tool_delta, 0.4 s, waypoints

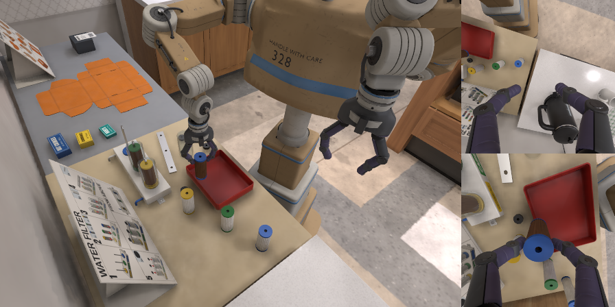R -77 723 659, 0 100 0, 96 0 28, 35, tips 0 -25 145, 0 26 146. L 249 425 393, 0 100 0, 83 0 -56, 54, tips 0 35 146, 0 -35 147. Base. Camera 888, 3 72 69, 100 -4 0

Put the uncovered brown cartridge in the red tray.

R446558541500499500485t500521493i500469488 L500501500500500500501t500500500i500500500 B500500500
